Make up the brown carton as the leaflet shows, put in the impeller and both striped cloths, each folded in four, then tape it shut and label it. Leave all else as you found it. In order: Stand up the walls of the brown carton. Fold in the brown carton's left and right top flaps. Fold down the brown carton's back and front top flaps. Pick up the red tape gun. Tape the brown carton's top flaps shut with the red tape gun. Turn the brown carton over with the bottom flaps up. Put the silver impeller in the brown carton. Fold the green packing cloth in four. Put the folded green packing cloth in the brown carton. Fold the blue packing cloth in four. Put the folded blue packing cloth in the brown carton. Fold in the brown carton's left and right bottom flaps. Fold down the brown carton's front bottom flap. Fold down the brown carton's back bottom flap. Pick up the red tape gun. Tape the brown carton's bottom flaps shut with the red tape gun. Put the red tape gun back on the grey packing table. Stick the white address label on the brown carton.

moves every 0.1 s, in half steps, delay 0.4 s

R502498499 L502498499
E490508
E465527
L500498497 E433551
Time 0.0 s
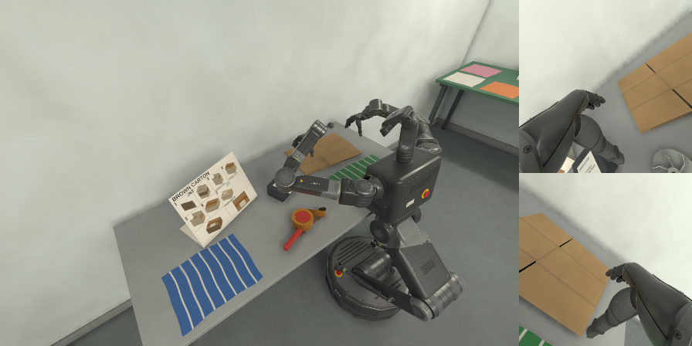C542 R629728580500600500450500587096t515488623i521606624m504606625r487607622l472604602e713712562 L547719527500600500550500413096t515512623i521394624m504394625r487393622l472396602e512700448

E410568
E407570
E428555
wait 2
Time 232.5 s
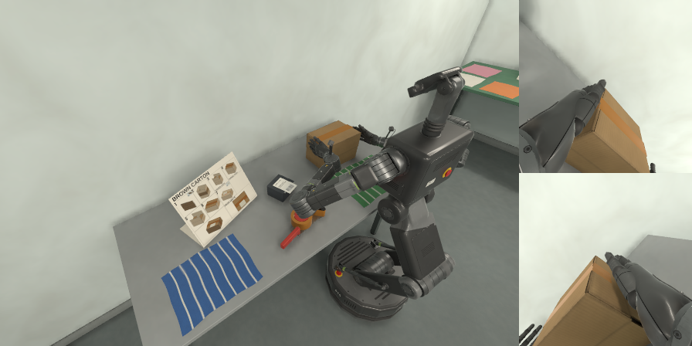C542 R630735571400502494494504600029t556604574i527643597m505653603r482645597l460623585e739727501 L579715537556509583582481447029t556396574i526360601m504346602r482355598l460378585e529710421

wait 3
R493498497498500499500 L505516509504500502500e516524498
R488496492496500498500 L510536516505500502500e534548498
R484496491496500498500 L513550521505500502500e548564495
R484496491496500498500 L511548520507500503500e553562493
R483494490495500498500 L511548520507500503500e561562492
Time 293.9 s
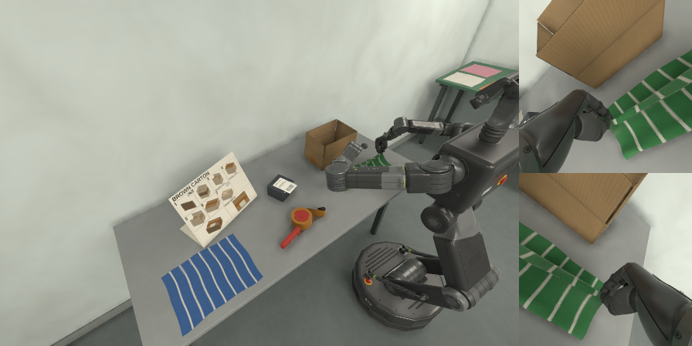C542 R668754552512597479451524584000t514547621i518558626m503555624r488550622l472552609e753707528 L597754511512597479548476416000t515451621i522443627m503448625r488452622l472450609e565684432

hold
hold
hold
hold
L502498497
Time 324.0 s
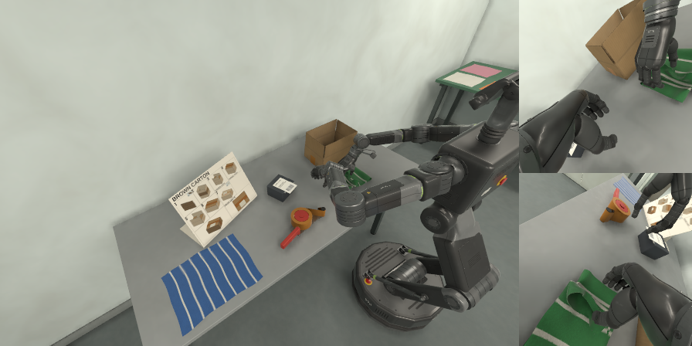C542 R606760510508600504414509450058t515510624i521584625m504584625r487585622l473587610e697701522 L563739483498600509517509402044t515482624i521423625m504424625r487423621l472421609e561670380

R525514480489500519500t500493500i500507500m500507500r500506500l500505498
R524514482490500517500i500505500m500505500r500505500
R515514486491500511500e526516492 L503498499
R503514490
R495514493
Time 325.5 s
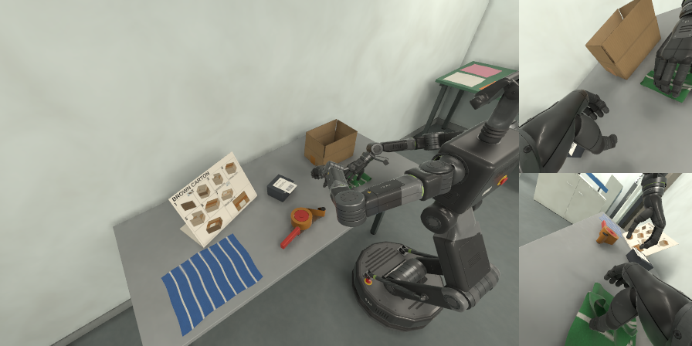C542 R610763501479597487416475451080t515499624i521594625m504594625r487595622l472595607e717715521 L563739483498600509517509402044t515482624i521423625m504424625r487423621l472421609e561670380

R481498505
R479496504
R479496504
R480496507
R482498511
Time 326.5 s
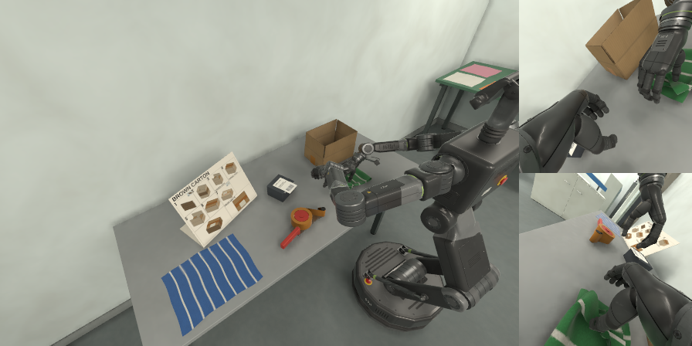C542 R599763502479597487416475451080t515499624i521594625m504594625r487595622l472595607e705714518 L563739483498600509517509402044t515482624i521423625m504424625r487423621l472421609e561670380

hold
R502498501
hold
hold
hold
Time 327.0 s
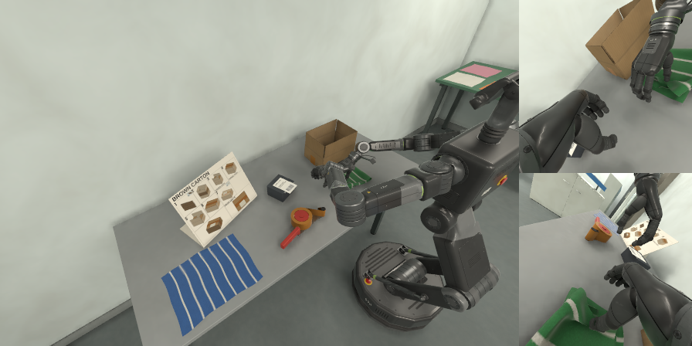C542 R595763505479597487416475451080t515499624i521594625m504594625r487595622l472595607e701712516 L563739483498600509517509402044t515482624i521423625m504424625r487423621l472421609e561670380

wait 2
R496498500
R489498499
R484496500
R484496500
R485496498e479488497
R485498498e480484498
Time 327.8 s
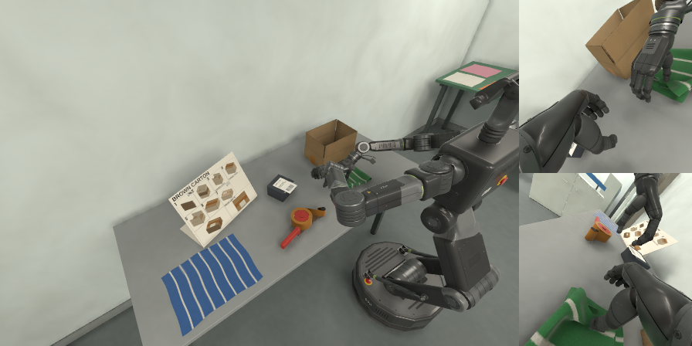C542 R595763505479597487416475451080t515499624i521594625m504594625r487595622l472595607e700712516 L563739483498600509517509402044t515482624i521423625m504424625r487423621l472421609e561670380

R482498495e477484496
R479496493e473484491
R478496490e472484489
R477496492e470484488
R477496492e471484486
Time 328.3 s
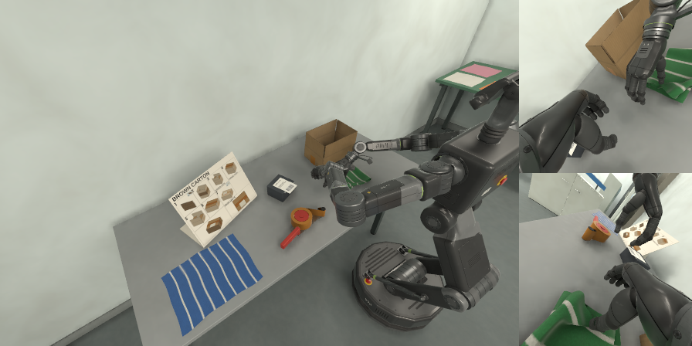C542 R591763505479597487416476451080t515499624i521594625m504594625r487595622l472595607e695710514 L563739483498600509517509402044t515482624i521423625m504424625r487423621l472421609e561670380

R478498490e469484485
R478496490e469484482
R480494491e472484484
R485480494e481478496
R492464498e492470514
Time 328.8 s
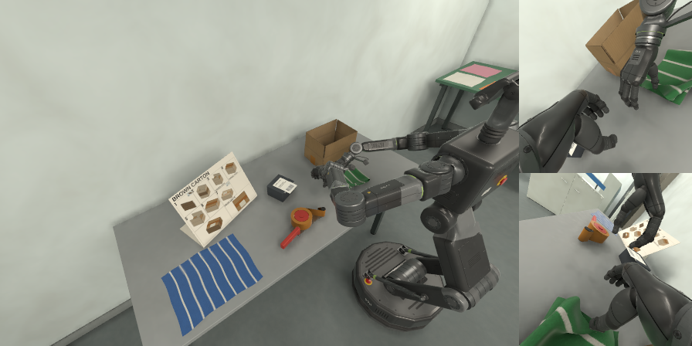C542 R585763503479597487416475452080t515499624i521594625m504594625r487595622l472595607e689706512 L563739483498600509517509402044t515482624i521423625m504424625r487423621l472421609e561670380

R496454500e498466520
R498454499e501470519
R500454500e500474516
R500458500
R500470500
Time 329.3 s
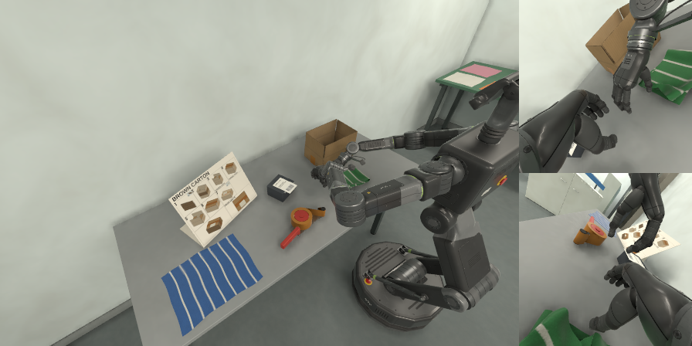C542 R580760502479597487416475451080t515499624i521594625m504594625r487595622l472595607e684701511 L563739483498600509517509402044t515482624i521423625m504424625r487423621l472421609e561670380

hold
hold
hold
hold
hold
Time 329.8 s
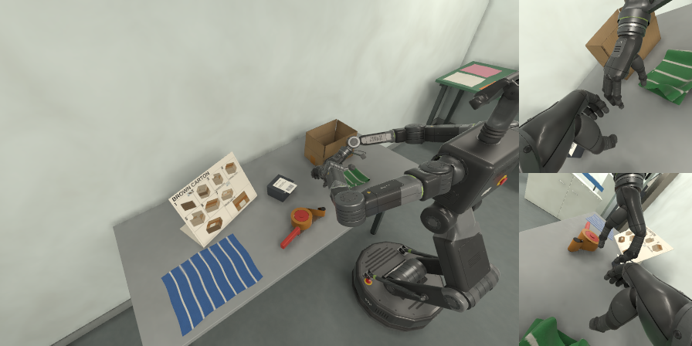C542 R579750502479597487416475451080t515499624i521594625m504594625r487595622l472595607e684695515 L563739483498600509517509402044t515482624i521423625m504424625r487423621l472421609e561670380

R502496497
hold
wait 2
R530496512503500499500t500502500i500497500m500497500r500498500l500498501
R556496523505500496500t500503500i500498500m500499500r500494500l500496502
R576496532504500493500t501515501i500492501m500496500r500494500
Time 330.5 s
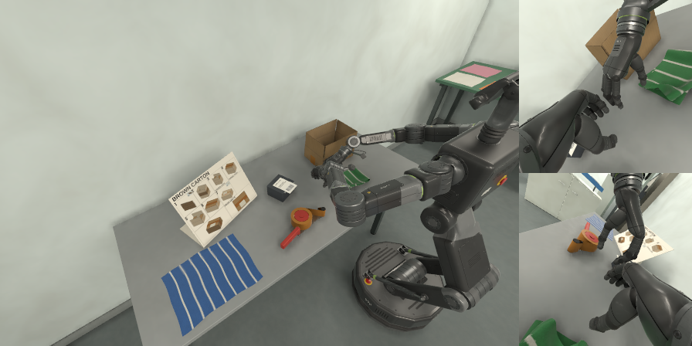C542 R579750501479597487416475451080t515499624i521594625m504594625r487595622l472595607e684695515 L563739483498600509517509402044t515482624i521423625m504424625r487423621l472421609e561670380

R575496529502500492500t500503500i500496500m500496500r500497500l500497501e558486547
R574498528504500493500t500502500i500496500m500495500r500495500l500494501e559484543
R572498527504500493500t500502499i500496499m500493500e559484538
R572498527504500493500t500508500m500495500r500495500l500495500e557488533
R571498529502500492500t500509500i500495500m500495500r500495500l500496500e557488530
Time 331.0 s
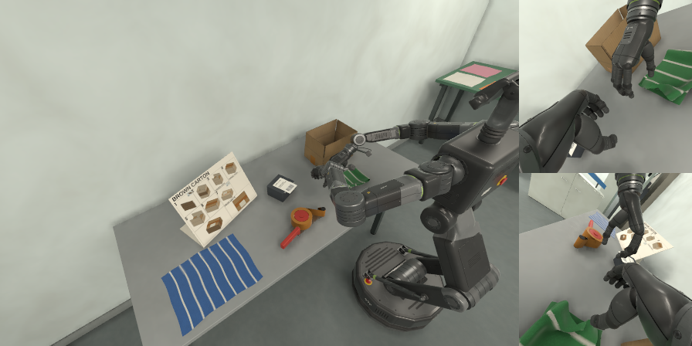C542 R589749506482598490415479451068t515507625i521589626m504591625r487589622l472591609e692695522 L563739483498600509517509402044t515482624i521423625m504424625r487423621l472421609e561670380

R570504531502500492500t500503500i500495500m500495500r500495500l500496500e552490525
R571510533502502492500t500503500i500495501m500495500r500495500l500496500
R571514533503504495500t500503500i500495500m500495500r500495500l500497500
R571516533503504495500i500495500m500495500r500495500l500496500
R571516533503502495500t500504500i500496500m500496500
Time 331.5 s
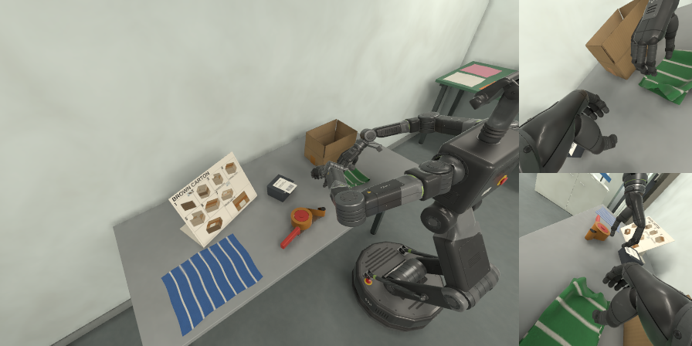C542 R606750513487599493414486451054t515514625i521583625m504583625r487582622l472583609e707691531 L563739483498600509517509402044t515482624i521423625m504424625r487423621l472421609e561670380

R566516533504502493500t500509498i500495499m500497499e549494512
R551520524t500501500i500499500m500499500e535498506
R532526513t500499500e521506500
R521530507
R517528507
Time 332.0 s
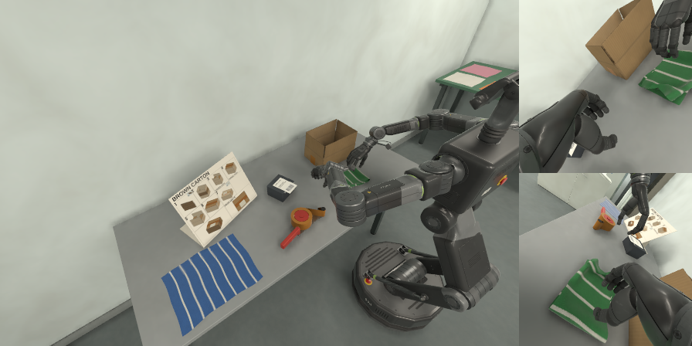C542 R623754522492600496413491452042t515518625i521575626m504575625r487575622l472577609e721691536 L563739483498600509517509402044t515482624i521423625m504424625r487423621l472421609e561670380

R510518506
hold
hold
hold
R504506498500504500500
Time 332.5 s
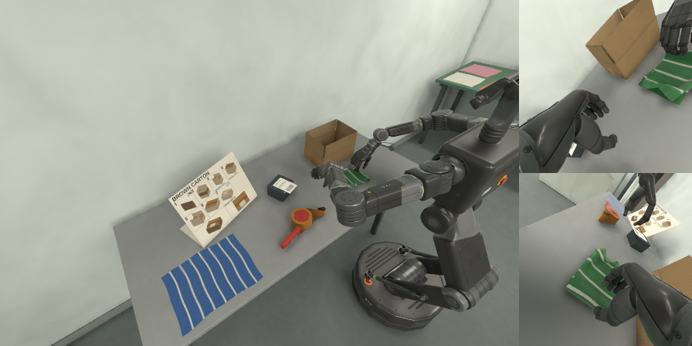C542 R630760525494600497412493453040t515519624i521574625m504575625r487575622l472577609e727693536 L563739483498600509517509402044t515482624i521423625m504424625r487423621l472421609e561670380

R504514498499508502500
R504520498499512502500
R504518498499510502500
R503514499
R503510499500502500500
R502508501
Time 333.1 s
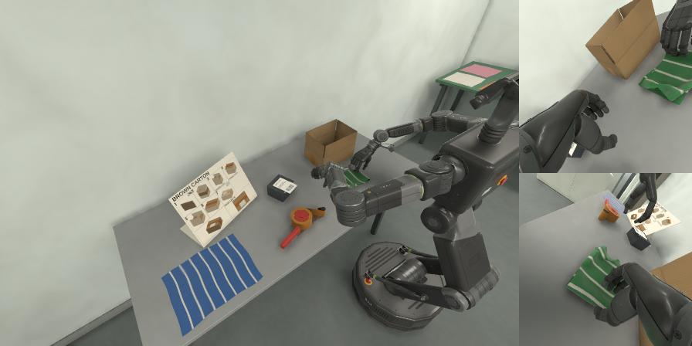C542 R630762525493600497411493455040t515519624i521574625m504575625r487575622l472577609e728694536 L563739483498600509517509402044t515482624i521423625m504424625r487423621l472421609e561670380

R503508499
R503508499
R503506499
R503506499
R503506499
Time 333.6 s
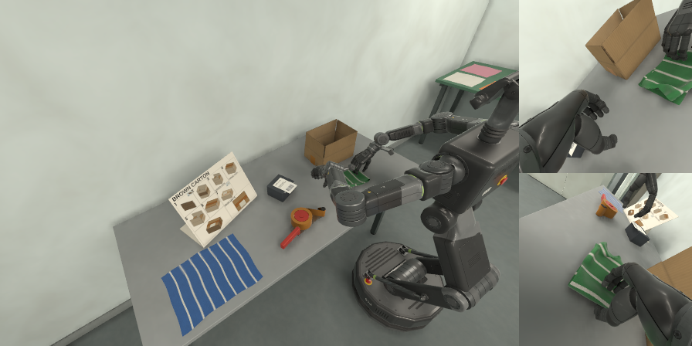C542 R630766525493600497409492459040t515519624i521574625m504575625r487575622l472577609e728696535 L563739483498600509517509402044t515482624i521423625m504424625r487423621l472421609e561670380

hold
R503504499
hold
hold
Rt500502500i500498500m500499500r500495500l500496500
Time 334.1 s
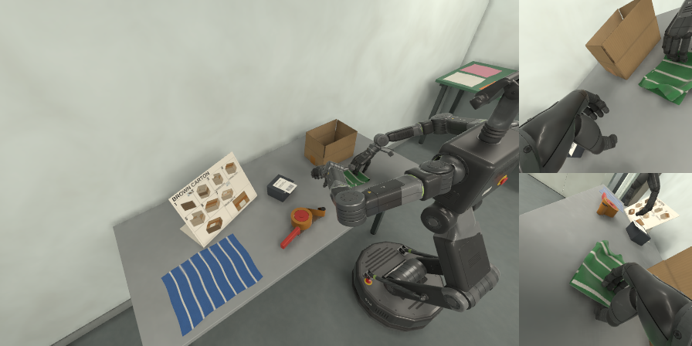C542 R630768525493600497409492459041t515519624i521574625m504575625r487575622l472577609e728697534 L564738483498600509517509402044t515482624i521423625m504424625r487423621l472421609e561670380

R503504499t500509499i500495499m500497499r500494500l500494500
R501504498500500500500t501520496i500490498m500494499r500495500
Rt501523495i500489498m500494499r500497500l500497500
Rt502524492i499487497m500492498r500496500l500497500
Rt501510497i500493499m500494499r500495500l500495500
Rt500499501i500497500r500495500l500494500
R503500499499500502500t500494503i500499500m500499501r500495500
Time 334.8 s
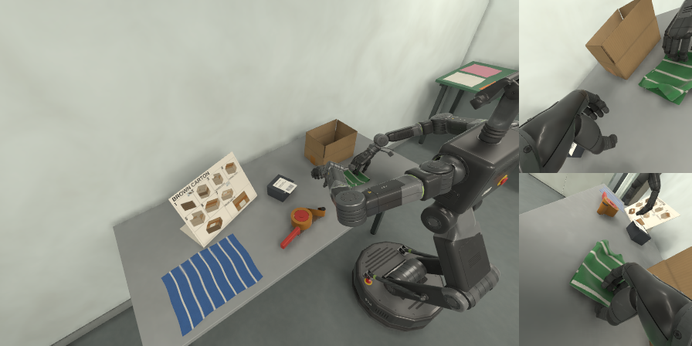C542 R630768525493600497409493459028t515527623i521569624m504572625r487570622l472571609e728697534 L564739483498600509517509402044t515482624i521423625m504424625r487423621l472421609e561670380

Rt500493503i500499500m500499501r500496500l501496500
R503500499499500502500t499495502i500500501r500497500
R501500498t499495502l500498500
R501500498499500502500t499499501r500498500
R501500498501500503500t500504499i500498500m500498500l500498500
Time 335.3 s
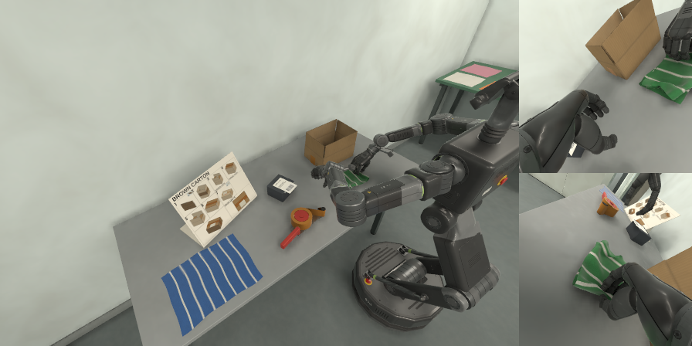C542 R630768525493600497409492459007t516541620i521561624m504564624r487563622l472565609e728697534 L563739483498600509517509402044t515482624i521423625m504424625r487423621l472421609e561670380

R503500499500500504500t501507498i500497499m500497500
R500500500t501511496i500494498m500496499r500499500
Rt501512496i500493498m500496499r500499500l500499500
Rt502519492i499488496m500494498
R501498498t503522490i499486495m500493498r500499500l500499500
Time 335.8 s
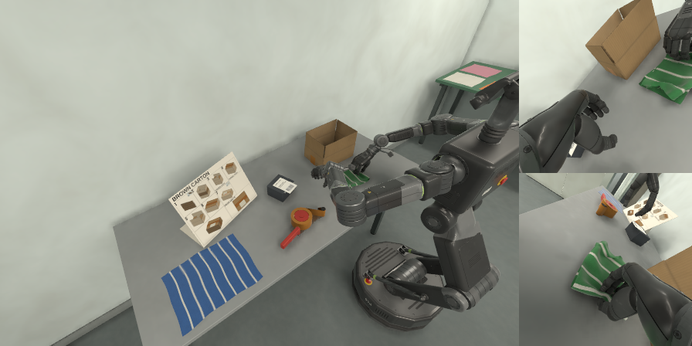C542 R630768525491600496409490460011t516536623i521560624m504563624r487559622l472562610e728698534 L563739483498600509517509402044t515482624i521423625m504424625r487423621l472421609e561670380

R501498498500500500500t503522489i499485494m500493497r500498500l500498500
Rt503522489i500483494m501493498r500497500l500498500
R500498500m501492497l500498500
Rt503523488i499482493r500498500l500498500
Ri498482493m500491497r500498500l500498500
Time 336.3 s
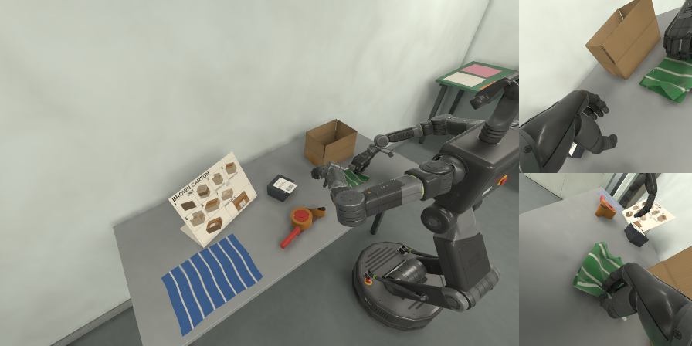C542 R629768524490599496409489460001t516543621i520559624m504559624r487558622l472560609e729698534 L563739483498600509517509402044t515482624i521423625m504424625r487423621l472421609e561670380

hold
Rt503524488r500498499l500499500
Rt503525487i498481492m500491496l500499500
Rr500498500l500498500
hold
Ri502480492
hold
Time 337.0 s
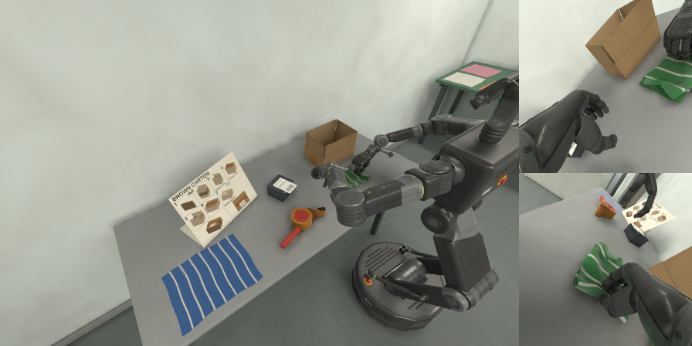C542 R629768524490599496409489460000t516544621i521558625m504557625r487554622l472556610e728698534 L563739483498600509517509402044t515482624i521423625m504424625r487423621l472421609e561670380

Rt504525487
hold
R501498498i499480492r500499499
R501490498
R499480497t503526487
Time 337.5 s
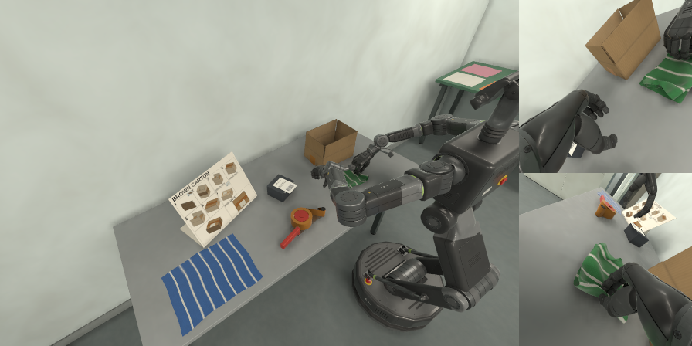C542 R629768524490599496409489460000t516544621i521559625m503557624r487553622l472554610e728698534 L563739483498600509517509402044t515482624i521423625m504424625r487423621l472421609e561670380

R497474498m501491496r500499500e495480509
R496472495t503526486l500499500
R496472495i499479491
R496472495t503526486
R491470495m501491496r500499500
R486464492500498500500i492483493m501491496
R483462490i491485493m501490496l500499500
